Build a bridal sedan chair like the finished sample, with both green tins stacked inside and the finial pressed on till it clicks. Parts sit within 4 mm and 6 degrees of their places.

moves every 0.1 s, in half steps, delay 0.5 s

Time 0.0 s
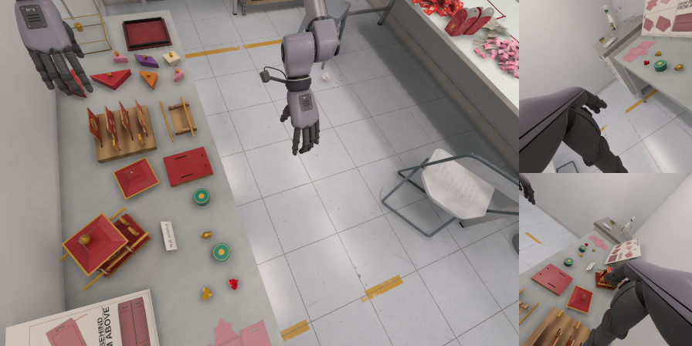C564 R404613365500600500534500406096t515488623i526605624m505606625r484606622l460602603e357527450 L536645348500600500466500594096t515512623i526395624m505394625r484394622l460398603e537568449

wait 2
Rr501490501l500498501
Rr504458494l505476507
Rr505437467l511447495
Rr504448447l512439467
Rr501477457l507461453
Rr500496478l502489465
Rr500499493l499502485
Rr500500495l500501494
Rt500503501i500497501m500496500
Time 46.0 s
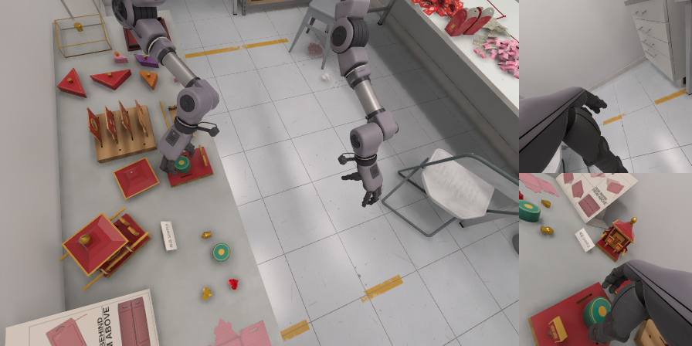C564 R453678337498600502435501424069t514505625i524588626m505588625r489540564l473537558e424612421 L604692324500600500443500582096t515512623i526395624m505394625r484394622l460398603e580615421

R552500401497500499500
R552502401
R554506399
R554510399
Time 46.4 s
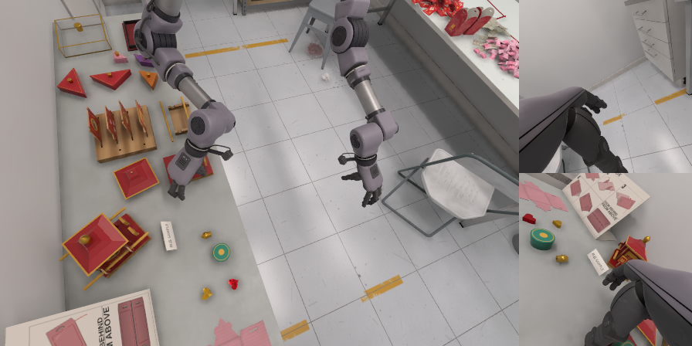C564 R464675316499600503435501424082t515498625i525595626m505595625r489540566l473538559e439623405 L604692324500600500443500582096t515512623i526395624m505394625r484394622l460398603e580615421

R549512404496500499500
R540512422
R532510442
R516506470
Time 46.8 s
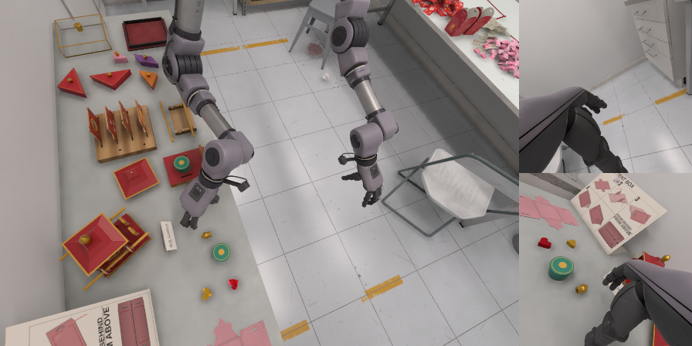C564 R477676291499600502435501424082t515498625i525595626m505595625r489540566l473538559e464628383 L604692324500600500443500582096t515512623i526395624m505394625r484394622l460398603e580615421

R503502491
hold
hold
R500526500t500501500i500499500m500498500
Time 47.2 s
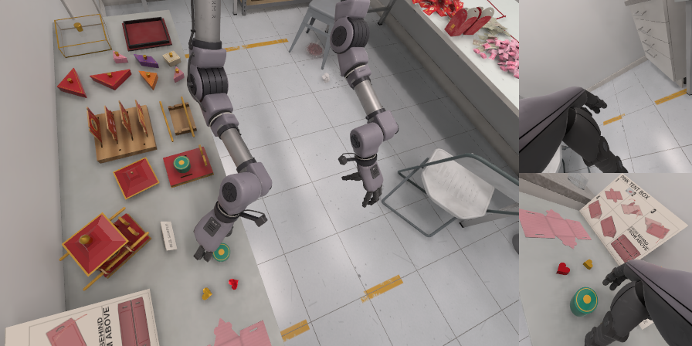C564 R487678272500600501435501424082t515498625i525595626m505595625r489540566l473538559e480623369 L604691324500600500443500582096t515512623i526395624m505394625r484394622l460398603e580615421

R500550500t500504500i500496500m500495500
R499554503t500508500i499493500m500492500
R500544500t500510500i499490500m500490500
R500524500t500510500i499489500m500489500
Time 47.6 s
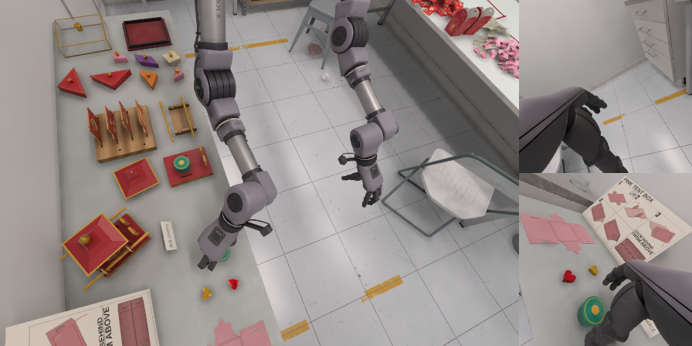C564 R488678270500600500435500424082t515498625i525595626m505595625r489540566l473538559e481622368 L604692324500600500443500582096t515512623i526395624m505394625r484394622l460398603e580615421

R500506500t500510500i499490500m500494500
Rt500508500i500496500m500495500
Rt500503500i500497500m500496500
Rt500502500i500498500
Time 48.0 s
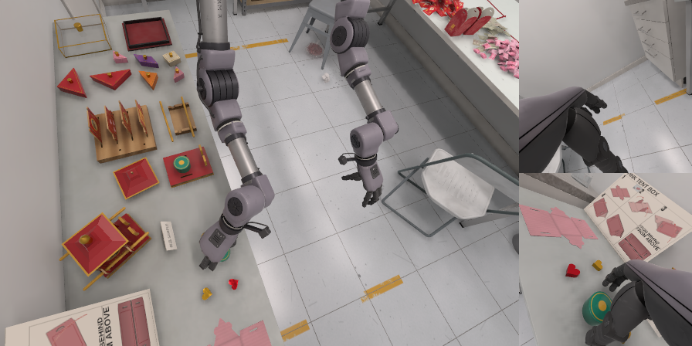C564 R488688270500600500435500424071t515503625i524589626m505589625r489540566l473538559e484621366 L604691324500600500443500582096t515512623i526395624m505394625r484394622l460398603e580615421

Rt500504499i500496499m500497499
Rt501516497i499491498m500493498r500500497l500500498
Rt501526495i499487498m500489497
Rt501524495i499489498r500500497l500500497
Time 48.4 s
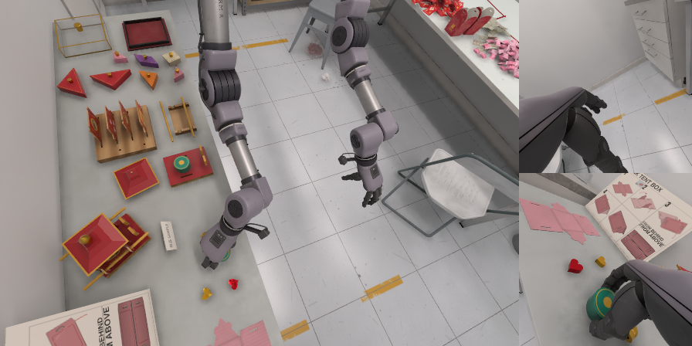C564 R488689270500600500435500424051t515514625i523579626m505581625r489540566l473538559e484621366 L604691324500600500443500582096t515512623i526395624m505394625r484394622l460398603e580615421

R499496503t502521496i499488498r500500497
R492478513t502515498i499491499m500492499r500500497l500500498
R483458531t502511499i499493500m500494499r500500497l500500498
R470444556t502508499i500495499m500495499r500501497l500500498
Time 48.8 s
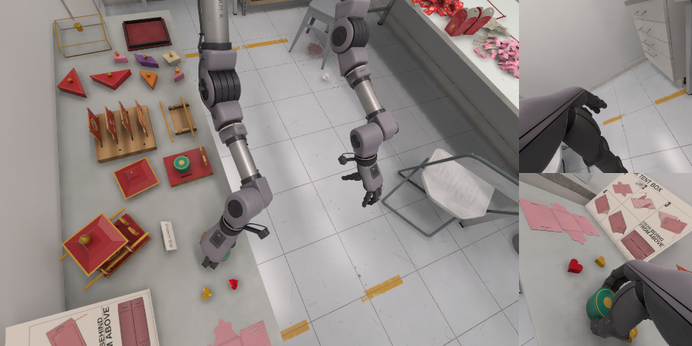C564 R488689270500600500435500424046t515516624i523577625m505577625r489540564l473538558e484621366 L604691324500600500443500582096t515512623i526395624m505394625r484394622l460398603e580615421

R459440576t501506499i500496499m500496499l500500498
R455442588t501505500i500497500m500497500l500501498
R453450591t500504500m500498500r500501500l500501499
R450468594r500501501l500501500
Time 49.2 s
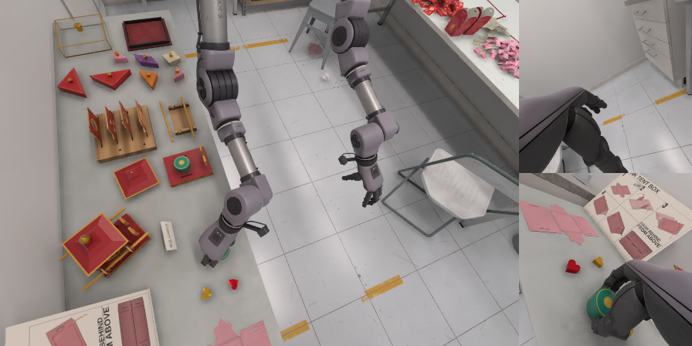C564 R487686272500600500435500424046t515516624i523577625m505577625r489540561l473538556e482622368 L604691324500600500443500582096t515512623i526395624m505394625r484394622l460398603e580615421

R448484599r500500502l500500501
R445496604t500504500i500498500m500499500l500500502
R447500603t500503500r500499502
R446504601502500499500r500499502l500500502
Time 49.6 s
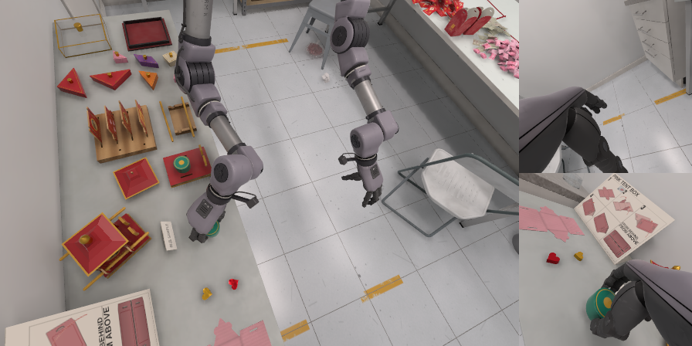C564 R477673290500600499435499424048t515515625i523577626m505577626r488541558l473538553e461628386 L604692324500600500443500582096t515512623i526395624m505394625r484394622l460398603e580615421

R446506599
R446510601r500500502l500499502
R449514596t501502499
R459512580
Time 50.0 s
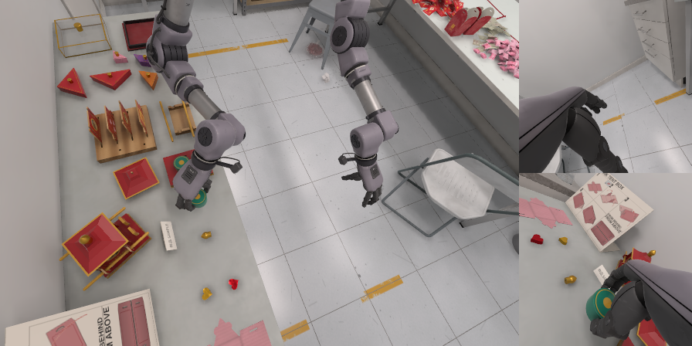C564 R466671312500600500435499424048t515514625i523577626m505578626r488541560l473539555e440623402 L604692324500600500443500582096t515512623i526395624m505394625r484394622l460398603e580615421

R469508560i500499499r500500501
R484504528t500505500i500498499
Rt500507500m500498499r500500499l500501499
R500500500t500511500i500495500m500496499r500500497l500501498
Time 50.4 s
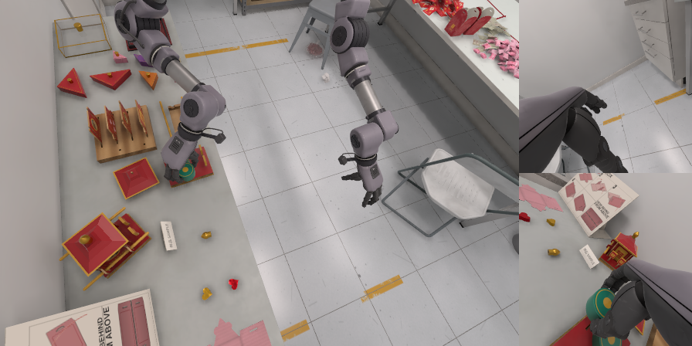C564 R457672331500600500435500424048t515514625i523577626m505578626r489540562l473538557e426614414 L604692324500600500443500582096t515512623i526395624m505394625r484394622l460398603e580615421

Rt501512499i500494500m500495499
R500502500t501510499m500495499r500500497l500500498
R499508498504500505500t501507499i500495499m500496499r500501497l500500498
R501516497505500509500t501505499i500496499m500497499l500501498
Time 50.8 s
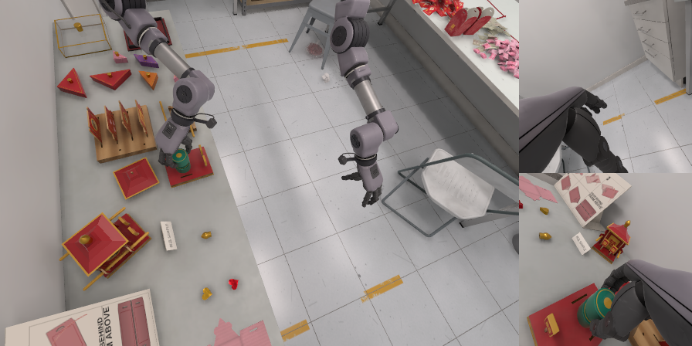C564 R451674341500600500435500424048t516514624i523577625m505577626r489541563l473538557e417605422 L604692324500600500443500582096t515512623i526395624m505394625r484394622l460398603e580615421

R504520499504500507500t500504499i500497499r500501499
R503518501503500503500t500504500i500498500m500498500r500500501l500500501
Rr500500502
R500502500t501508500i500497500m500497500
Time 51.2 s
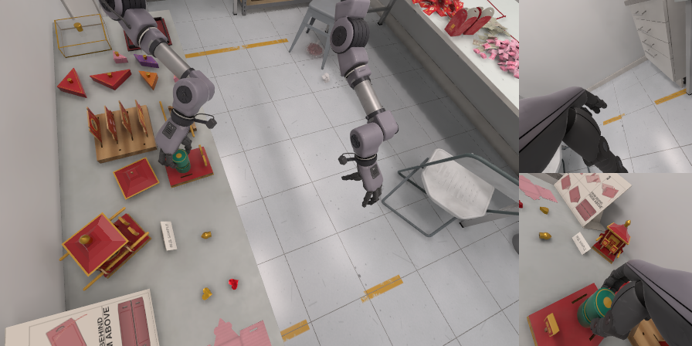C564 R451674341499600501435500424047t515515625i523577626m505577625r488541559l473538554e418606423 L604692324500600500443500582096t515512623i526395624m505394625r484394622l460398603e580615421

Rt501509499i500496500m500497499r500500499l500500499
Rt501507499r500500499
Rt500504500i500498500m500498500
Rt500501500i500499500m500499500r500500501l500500501
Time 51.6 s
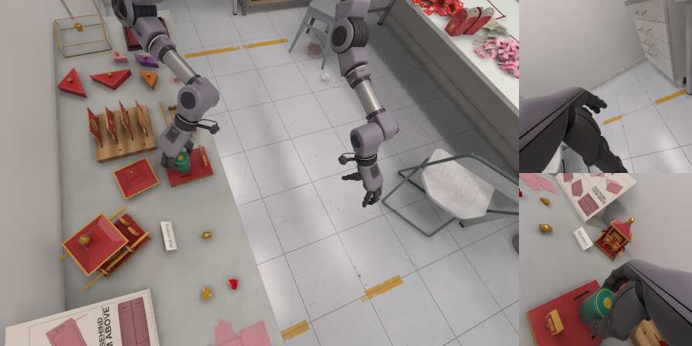C564 R451678341495600504435500424048t515514625i523577625m505577626r488542559l473539554e423610424 L604691324500600500443500582096t515512623i526395624m505394625r484394622l460398603e580615421

Rt500499500i500501500m500500501
R500498500m500501500
Rt500499500i500501500m500501500
Rt500499500i500501500m500502500
R500496500t500497500i500503500m500503500
R500474500t500494500i501507500m500507500r500499502l500499501
R500450500t500492500i501510500m500509500r500499504l500499503
R499438498t500495500r500499505l500499504
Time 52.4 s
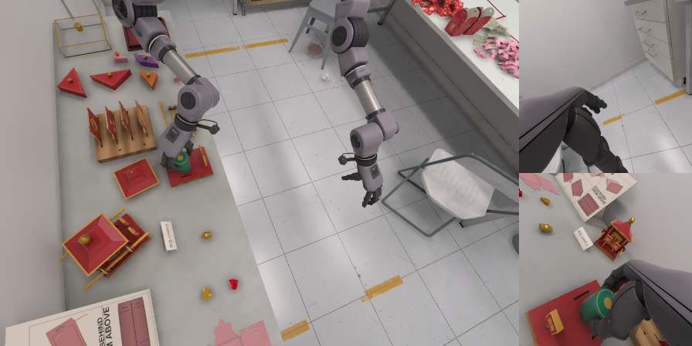C564 R451678341495600504435500424050t515513625i523578626m505578626r488542560l473539554e423610424 L604691324500600500443500582096t515512623i526395624m505394625r484394622l460398603e580615421

R499444498
R500466500r500500502l500500502
Rr500500501
Rl500500501
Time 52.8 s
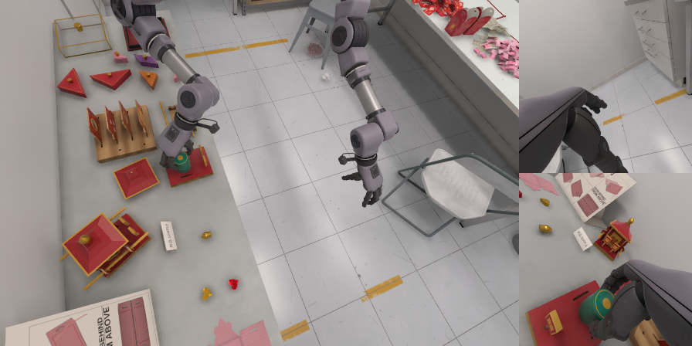C564 R451676341495600504435500424056t515510625i524581626m505582626r488541560l473539555e421609423 L604691324500600500443500582096t515512623i526395624m505394625r484394622l460398603e580615421

hold
B499500499
B497504492
B494511479
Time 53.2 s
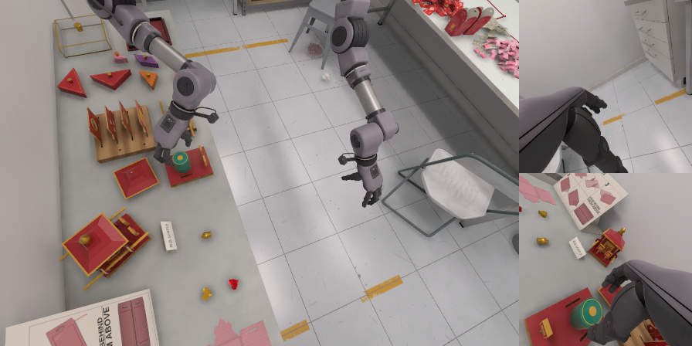C564 R451664341495600503435500424068t515505625i524588626m505588626r489540565l473538559e412600416 L604691324500600500443500582096t515512623i526395624m505394625r484394622l460398603e580615421

B491520465
B488527452
B485533440
R501500502 B484537433
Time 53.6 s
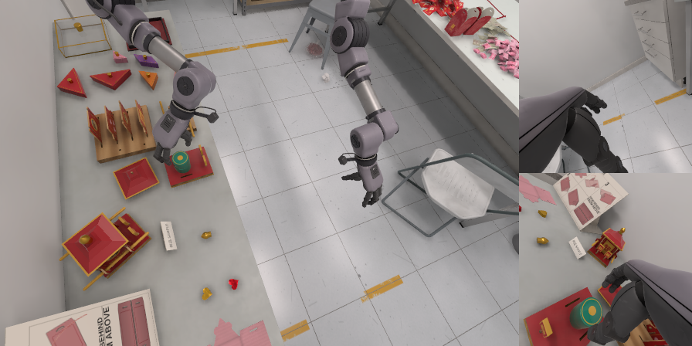C564 R451665342495600504435500424068t515505625i524588626m505589626r489540566l473538559e412600418 L604691324500600500443500582096t515512623i526395624m505394625r484394622l460398603e580615421

B483541427
B483541426
B483540428
R500500500501500502500 B484536434
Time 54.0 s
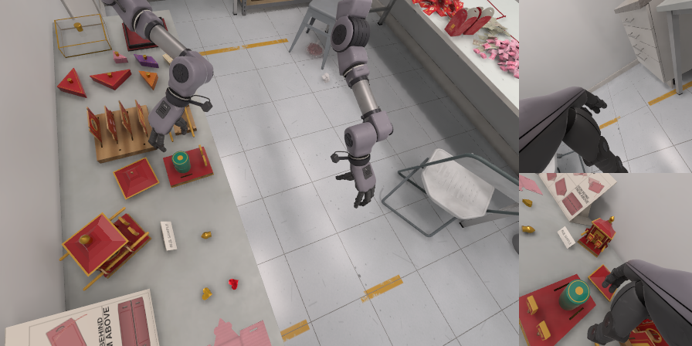C564 R445665356496600504428500430068t515505625i524588626m505589626r489540566l473538560e414600434 L596691323500600500451500587096t515512623i526395624m505394625r484394622l460398603e581615423

B485533440
B488527451
B492519465
B495511480
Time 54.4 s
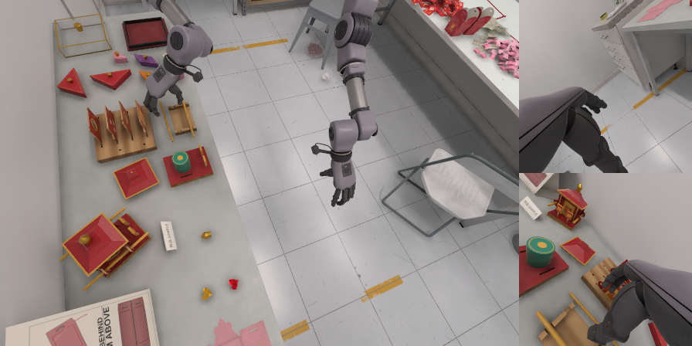C564 R437665389497600505415500447068t515505625i524588626m505589626r489540566l473538560e423600472 L578692326500600500471500596096t515512623i526395624m505394625r484394622l460398603e584615426

hold
hold
hold
hold
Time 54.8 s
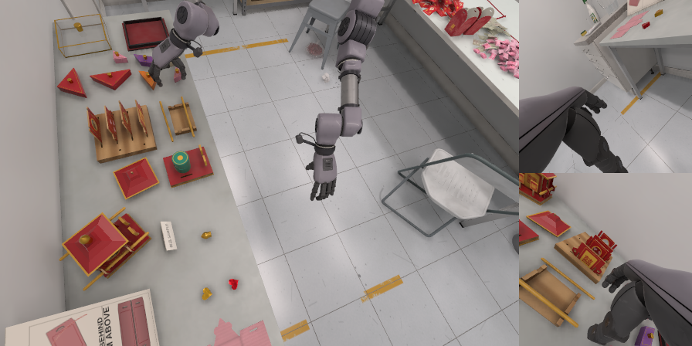C564 R437665420498600506407500464068t515505625i524588626m505589626r489540566l473538560e440601506 L562692331500600500490500599096t515512623i526395624m505394625r484394622l460398603e588615428

hold
R500500500
hold
hold
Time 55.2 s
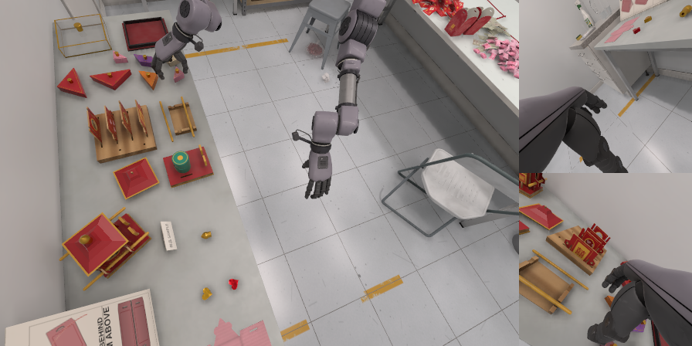C564 R437665423497600506406500466068t515505625i524588626m505589626r489540566l473538560e441601508 L560692332500600500492500600096t515512623i526395624m505394625r484394622l460398603e588615428

R480500483m500499500
R457500463t500504500i500497500m500496500
R434498444497500499500t500507500i499493500m500492500
R425498436t500510500i499490500m500490500
R420498433497500499500t500510500i499489500m500489500
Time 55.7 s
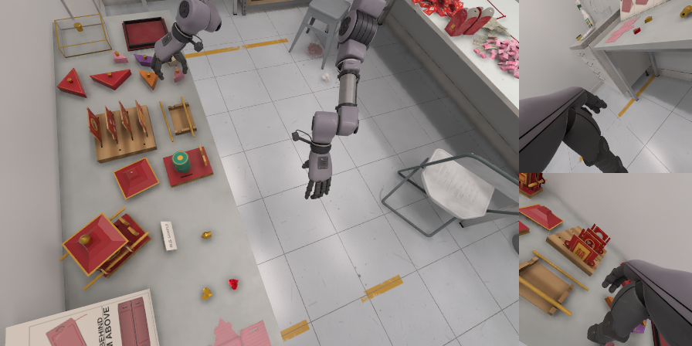C564 R436665423497600506406500466068t515505625i524588626m505589626r489540566l473538560e441601508 L560691332500600500492500600096t515512623i526395624m505394625r484394622l460398603e588615428

R422498433t500510500i499489500m500489499
R422496433498500501500t500510500m500494499
R421498431498500501500t500504500i499494500m500494500
R419498431496500499500t500503500i500496500
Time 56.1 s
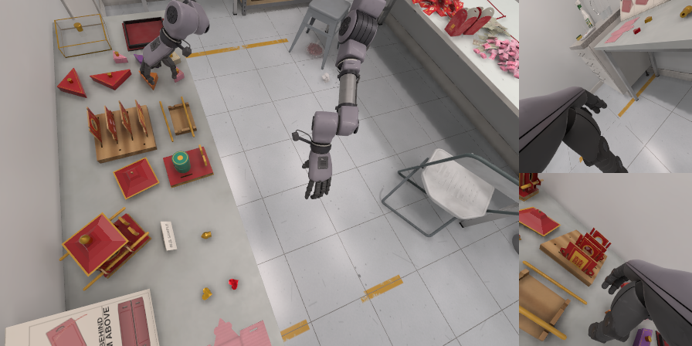C564 R424665413498600505406500466055t515511625i524582626m505581626r489540566l473538560e426590494 L560691332500600500492500600096t515512623i526395624m505394625r484394622l460398603e588615428

R422500435t500502499i500497499m500498499
R422500435t501512497i499493498m500495498r500500499l500500498
R424502432498500501500t500502500i500499500m500499500r500500501l500499500
R424500434496500499500t500506499i500497500m500496500r500500499l500500499
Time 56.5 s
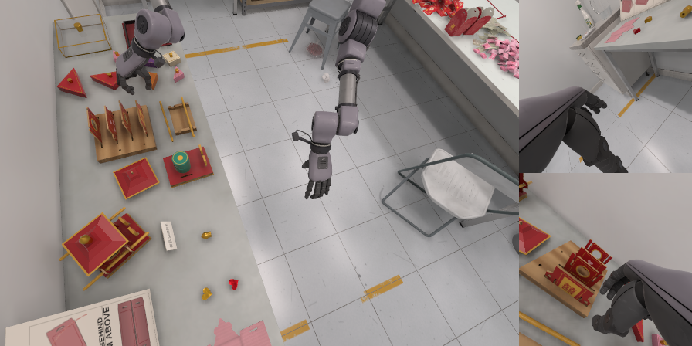C564 R409664400499600504406500466035t515522625i523572626m505572625r489540566l473538560e420585484 L560691332500600500492500600096t515512623i526395624m505394625r484394622l460398603e588615428

R425500436t499496501i500503501m500502501r500500501l500500501
R439502446
R460504460499498503500
R479504479
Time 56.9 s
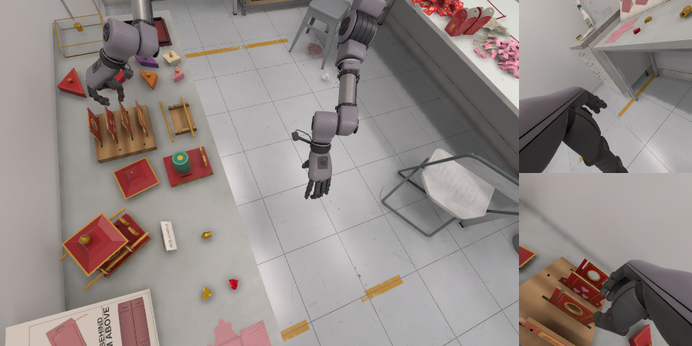C564 R390664384500600502406501466021t516530623i522565625m505566624r489540565l473538558e425596472 L560691332500600500492500600096t515512623i526395624m505394625r484394622l460398603e588615428

hold
hold
hold
R502500499
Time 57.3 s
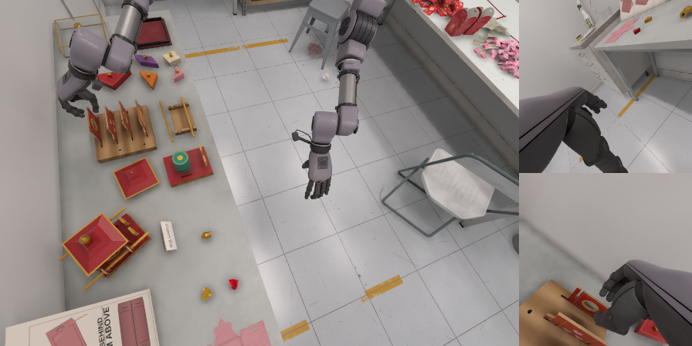C564 R376664372501600500406501466027t515526624i522568625m505568625r489540566l473538559e431603457 L560691332500600500492500600096t515512623i526395624m505394625r484394622l460398603e588615428

hold
R502500499
R501500497
hold
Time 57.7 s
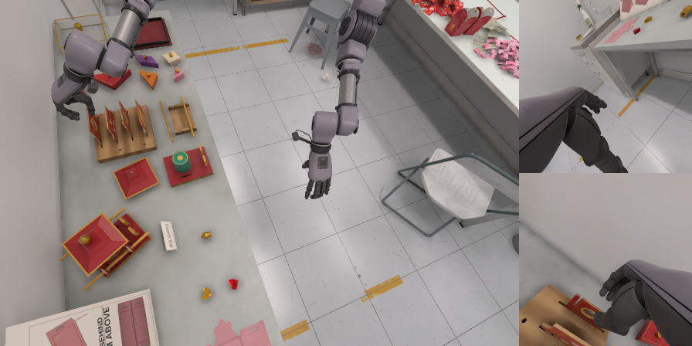C564 R375664372500600500406500466027t515526624i522568625m505568625r489540566l473538559e432603455 L560691332500600500492500600096t515512623i526395624m505394625r484394622l460398603e588615428

hold
hold
R501516502t500501500i500498500m500498500
R501530502t500504500i499495500m500495500
R501536502i499494500m500495500
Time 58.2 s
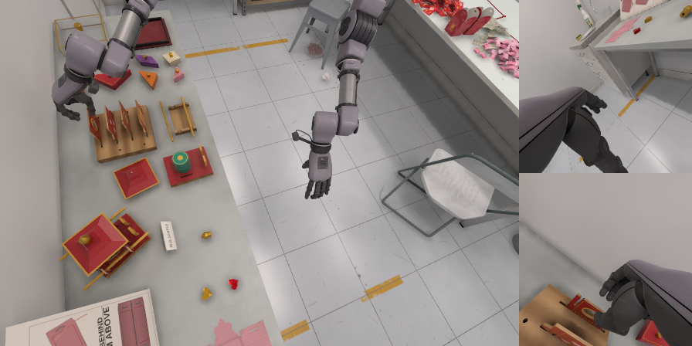C564 R376664371500600500406500466027t515526624i522568625m505568625r489540566l473538559e432603455 L560691332500600500492500600096t515512623i526395624m505394625r484394622l460398603e588615428

R500530500t500504500i499494500m500495500
R500516500t500503500i499494500m500495500
R500506500t500503501i499494500m500495500
Rt500503501i499494500m500495500
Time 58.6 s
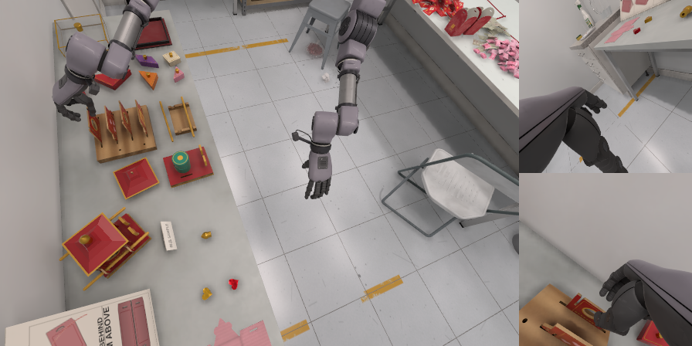C564 R375666372500600500406500466026t515526624i522567626m505567625r489540566l473538559e433604455 L560691332500600500492500600096t515512623i526395624m505394625r484394622l460398603e588615428

Rt500504500i499494500m500495500
Rt500506500i499494500m500495500
Rt500506500m500494500
Rt500506500i500497499m500495500
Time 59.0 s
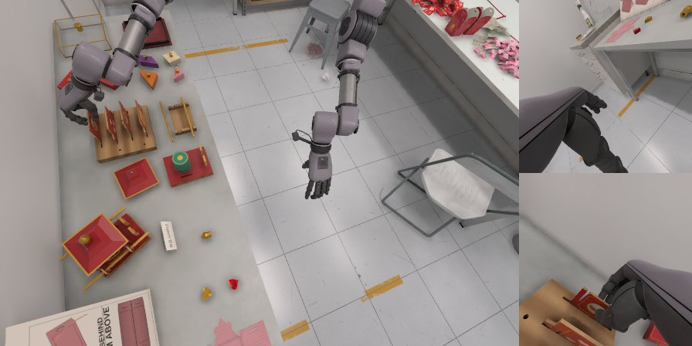C564 R376671372500600500406500466013t515531624i521559626m505560625r489540566l473538559e436607452 L560691332500600500492500600096t515512623i526395624m505394625r484394622l460398603e588615428

R500496500t500503498i500495498m500499499
R502476499t501508497i499494498m500498498r500500498l500500499
R505450496500498500500t502512495i499492497m500496497r500500497l500500497
R519428488502488499500t502513496
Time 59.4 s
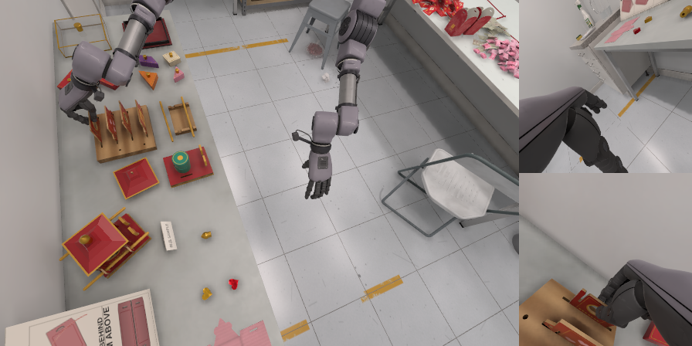C564 R376671372500600500406500466002t515536625i521553626m505554626r489540566l473538559e436607452 L560691332500600500492500600096t515512623i526395624m505394625r484394622l460398603e588615428

R539412477504478501500i499492497r500500497
R550406472506472500500m500495498r500500497l500500498
R553404468506470500500l500500498
R553404468506470500500r500500497l500500498
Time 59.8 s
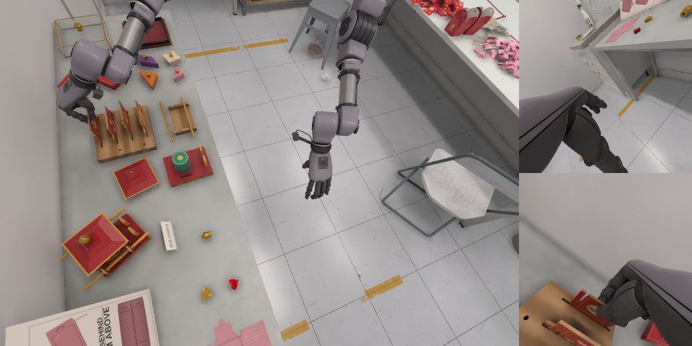C564 R376666371500600500406500465000t515537624i521551626m505553625r489540564l473538558e434605455 L560691332500600500492500600096t515512623i526395624m505394625r484394622l460398603e588615428

R555404468506470498500l500501498
R557406467508470498500
R558410465508468499500r500501497l500501498
R563428461508466499500
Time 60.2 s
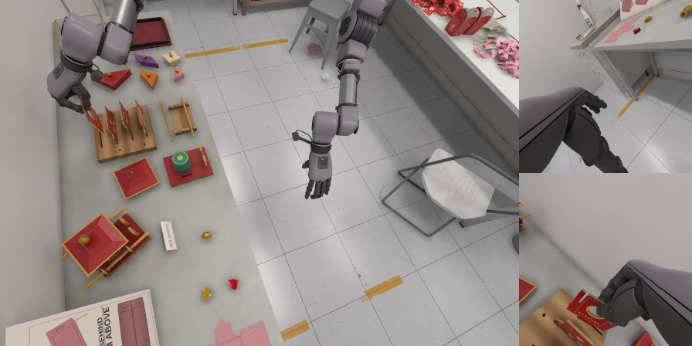C564 R384649367499600503413500451000t515537624i521552626m505552625r489540561l473538556e427598458 L560691332500600500492500600096t515512623i526395624m505394625r484394622l460398603e588615428

R569446459508462498500
R571470460508462498500r500501499l500501499
R568488462508464499500
R569498459510464497500
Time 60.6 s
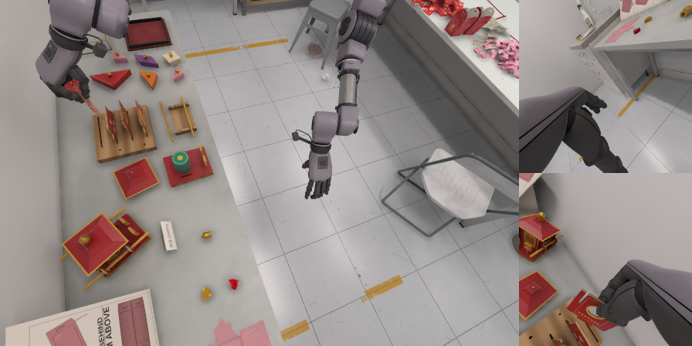C564 R397627359497600508427503431000t515537624i521551626m505552625r488541558l473539553e421587455 L560691332500600500492500600096t515512623i526395624m505394625r484394622l460398603e588615428

R571500458510462497500
R569500459510462497500
R569504459510462497500
R569516459510464497500
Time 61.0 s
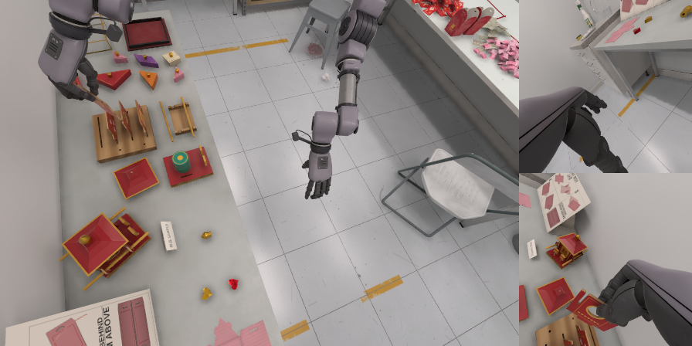C564 R410619352495599512446508416000t515537624i521551626m505552625r488542556l472539552e426593447 L560691332500600500492500600096t515512623i526395624m505394625r484394622l460398603e588615428

R569530461509464495500
R569552461509464495500
R568568462509464495500
R566580462511466494500
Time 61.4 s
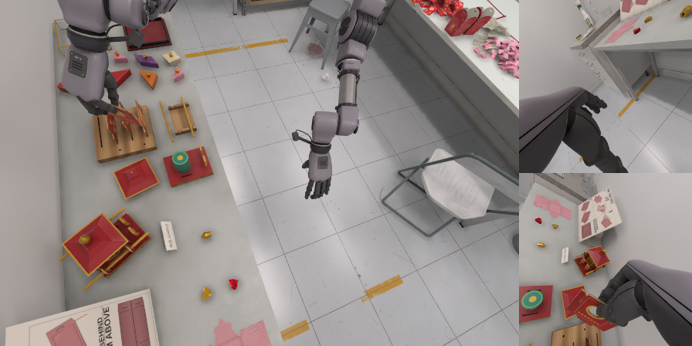C564 R426620342493598518475516404000t515537624i521551626m505552625r488542556l472540552e444603430 L560691332500600500492500600096t515512623i526395624m505394625r484394622l460398603e588615428

R562582463509468495500
R561586466508468493500
R557592469508468493500
R545596482505474496500
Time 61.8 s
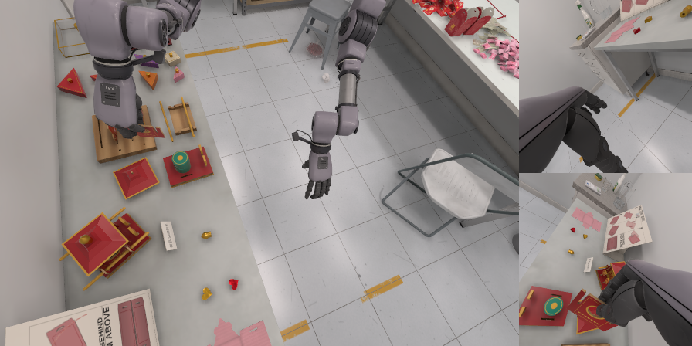C564 R441630334491597523502523403000t515537624i521551626m505552625r488542556l472540552e458607420 L560691332500600500492500600096t515512623i526395624m505394625r484394622l460398603e588615428

R530598495504482499500
R513578506502490499500
R501554508
R496530508
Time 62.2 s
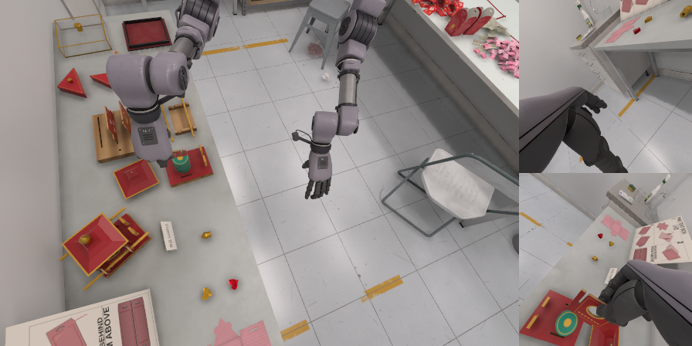C564 R452646327490596527524529407000t515537624i521551626m505552625r488542556l472540552e468607413 L560691332500600500492500600096t515512623i526395624m505394625r484394622l460398603e588615428

R497516505
R499508503
hold
hold
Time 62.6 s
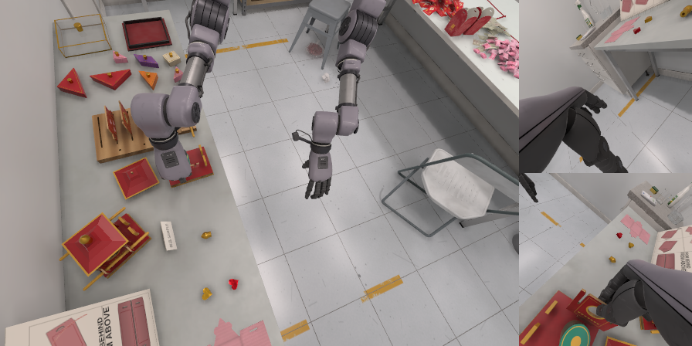C564 R458664326488595529535531412000t515537624i521551626m505552625r488542556l472540552e476606409 L560691332500600500492500600096t515512623i526395624m505394625r484394622l460398603e588615428

hold
hold
hold
R498500501497502497500
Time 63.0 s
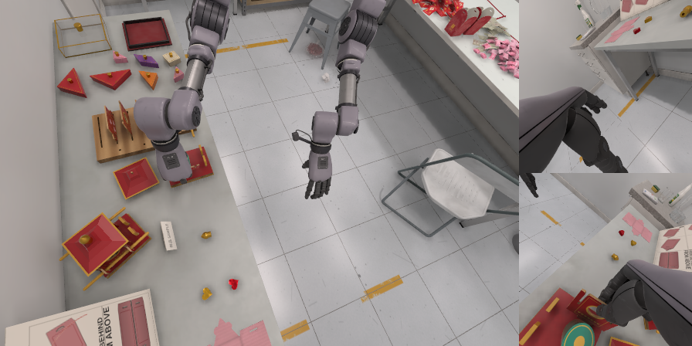C564 R457668327488595529535531412000t515537624i521551626m505552625r488542556l472540552e476607411 L560691332500600500492500600096t515512623i526395624m505394625r484394622l460398603e588615428

R498500501494502494500
R499500503494504494500
R501500502494504494500
R500506500
R500510500499500498500
R503508495
R502504493
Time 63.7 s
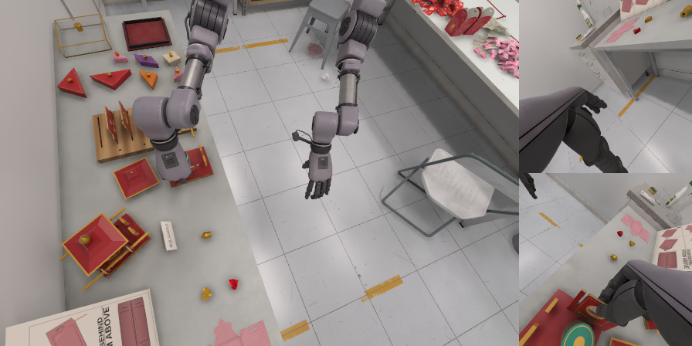C564 R457668327490596526535528411000t515537624i521551626m505552625r488542556l472540552e474608412 L560691332500600500492500600096t515512623i526395624m505394625r484394622l460398603e588615428

R502504493
R502504493
R503502495
R501502497
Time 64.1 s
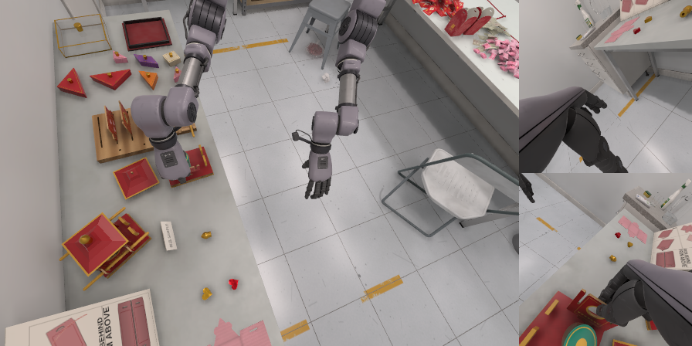C564 R457669327493597524534525409000t515537624i521551626m505552625r488542556l472540552e473609414 L560692332500600500492500600096t515512623i526395624m505394625r484394622l460398603e588615428

hold
hold
hold
R495500512486500494500
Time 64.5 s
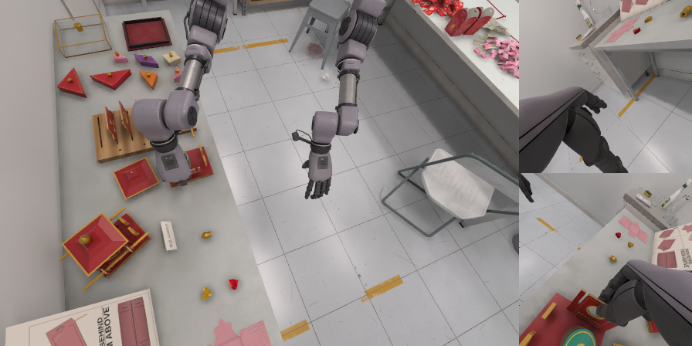C564 R458670326494597524534525409000t515537624i521551626m505552625r488542556l472540552e474608411 L560691332500600500492500600096t515512623i526395624m505394625r484394622l460398603e588615428

R491500526472500490500
R488502533469500489500
R490500528471500488500
R491502524473500488500
